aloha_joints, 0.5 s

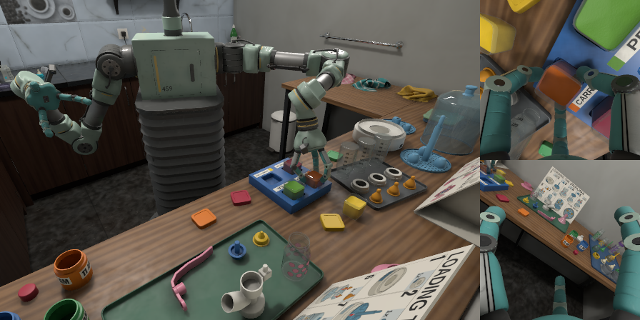R joints -9 26 80 142 -96 108 -147, 261 -348 245, 80 60 -7, 60 -80 6, 142, tips 0 -82 147, 71 41 147, -71 41 147. L joints 92 64 -100 115 -140 92 -69, 495 370 55, 30 13 -94, -8 -98 -16, 49, tips 0 33 146, 27 -16 146, -30 -16 146. Torso joints 317. Base. Camera 1102 -11 528, -83 20 -52, 23 97 1
[1.599, 1.121, -1.751, 2.007, -2.436, 1.607, -1.205, 0.35, 0.000, 0.033, 0.146, 0.027, -0.016, 0.146, -0.030, -0.016, 0.146, -0.162, 0.448, 1.400, 2.473, -1.671, 1.885, -2.567, 1.00, 0.000, -0.082, 0.147, 0.071, 0.041, 0.147, -0.071, 0.041, 0.147, 0.317, 0.000, 0.000, 0.000]

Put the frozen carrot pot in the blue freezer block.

[1.607, 1.120, -1.749, 2.006, -2.431, 1.615, -1.211, 0.47, 0.000, 0.043, 0.147, 0.037, -0.021, 0.146, -0.039, -0.021, 0.146, -0.162, 0.448, 1.400, 2.473, -1.671, 1.885, -2.567, 1.00, 0.000, -0.082, 0.147, 0.071, 0.041, 0.147, -0.071, 0.041, 0.147, 0.317, 0.000, 0.000, -0.001]
